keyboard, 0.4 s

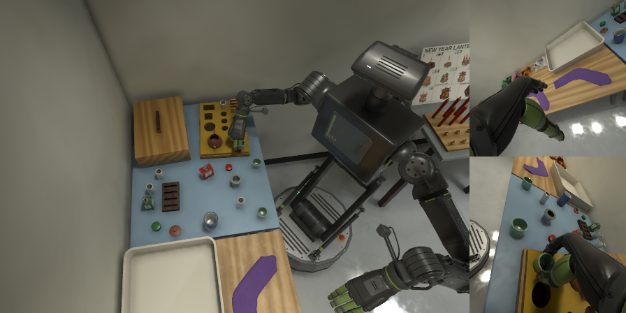R 27 1179 841, 2 100 -1, -34 -1 -94, 37, tips 14 19 124, 23 71 126, 7 72 125, -10 43 56, -22 42 51. L 318 892 141, 1 100 0, 94 -1 35, 96, tips 15 12 123, 21 -106 124, 4 -106 125, -13 -107 122, -28 -104 102. Base. Camera 1236, 0 84 54, 100 0 0

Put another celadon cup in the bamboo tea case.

R> f9 x15
